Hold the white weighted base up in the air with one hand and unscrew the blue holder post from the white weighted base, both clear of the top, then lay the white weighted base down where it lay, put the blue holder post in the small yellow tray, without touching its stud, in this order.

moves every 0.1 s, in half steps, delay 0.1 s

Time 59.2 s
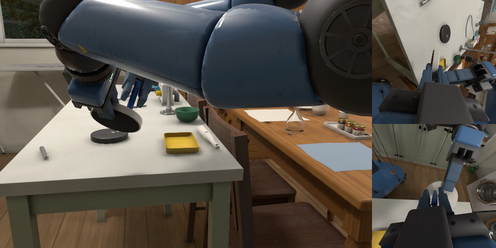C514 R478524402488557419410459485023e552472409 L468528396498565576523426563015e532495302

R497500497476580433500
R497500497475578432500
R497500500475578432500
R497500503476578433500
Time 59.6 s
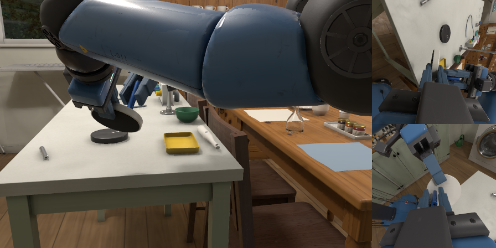C514 R476524402468554422411511545023e563484404 L468528396498565576523426563015e532495302

R498500501476580433500
R498500501475580432500
R500502500475578432500
R501502502475578432500
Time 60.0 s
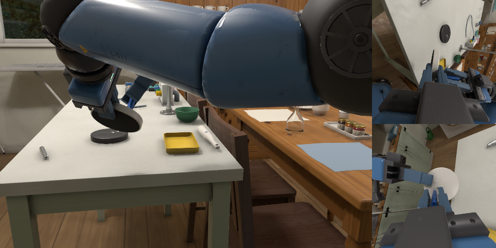C514 R476525402454562436468556577023e571493398 L468528396498565576523426563015e532495302

R503502503476578430500
R503502503476580430500
R503502503476582430500
R506502500475582429500
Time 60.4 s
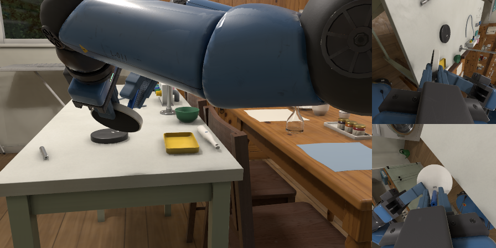C514 R476526403456575451546566560023e571494394 L468528396498565576523426563015e532495302

R507500502475582429500
R507500499475582429500
R507500499475584429500
R509498498475584429500
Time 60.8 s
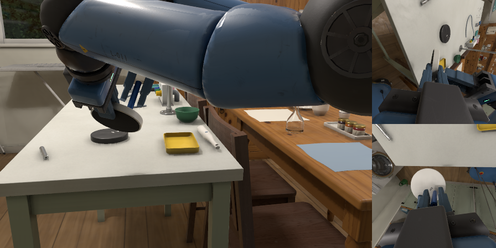C514 R477526404472586458595532503023e564490395 L468528396498565576523426563015e532495302

R509498498475582429500
R507496496476582428500
R506496495476582428500
R506494495475582429500
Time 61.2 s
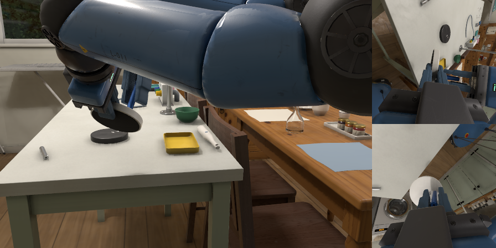C514 R478527403490588453585482450023e555481398 L468528396498565576523426563015e532495302

R506494495475582429500
R505494496477578435500
R503494497482566444500
R503494497487546461500
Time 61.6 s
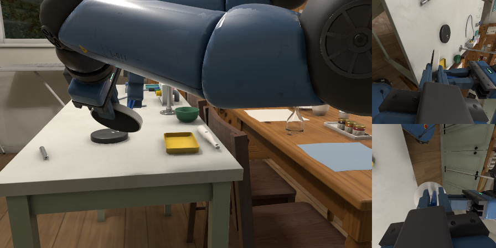C514 R478526402503577436511436424023e548470404 L468528396498565576523426563015e532495302

R500496497494522481500
hold
hold
hold
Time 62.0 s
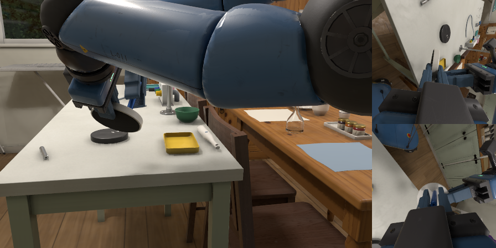C514 R478526402503572431482432429023e546466406 L468528396498565576523426563015e532495302

R503498500502494506477
R503498500505488512500
R503500500510470526500
R503500500514450543500
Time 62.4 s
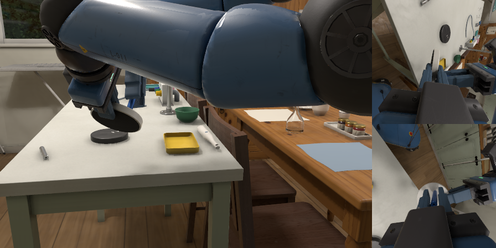C514 R478526402503574432488433427023e547468406 L468528396498565576523426563015e532495302

R501500502519434558500
R501502502523424565500
R500502503524420570500
R498500501525418571500
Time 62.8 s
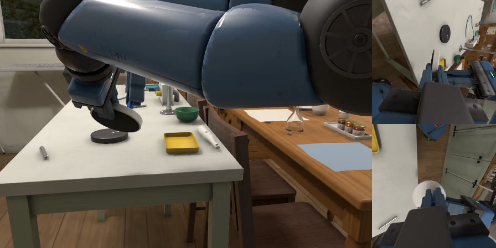C514 R478526403500583445548452427011e551475401 L468528396498565576523426563015e532495302

R497500503525418571500
R497500500525416571500
R497498500525416571500
R496498498525418571500
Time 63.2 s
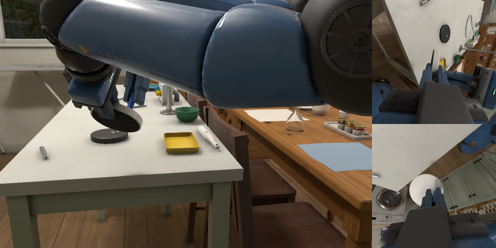C514 R477526404483588457596504471011e560486396 L468528396498565576523426563015e532495302

R496498498525418571500
R497496497525416571500
R497496497525416571500
R499496496525418571500
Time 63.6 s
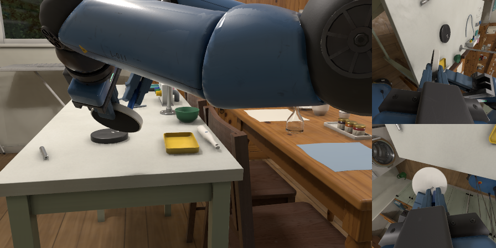C514 R476526404463582456577554535011e568492394 L468528396498565576523426563015e532495302

R500494494525420571500
R500494494524420570500
R502494493525422568500
R503496495525422568500
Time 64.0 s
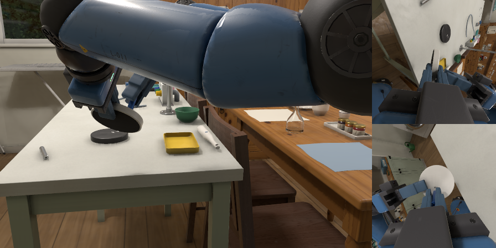C514 R475525403453567443507567574011e572494396 L468528396498565576523426564015e532495302

R505496493525422568500
R506496495525422568500
R506496495525420568500
R506498495525422568500
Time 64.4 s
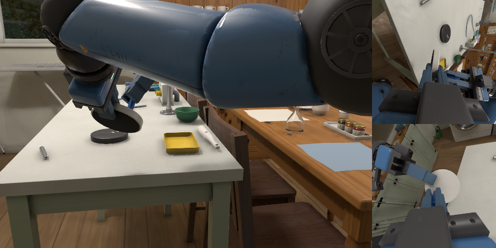C514 R476524402459556428434537566011e567489401 L468528396498565576523426564015e532495302

R507498496524422570500
R507500496524422570500
R507498499525422568500
R508498501525422568500
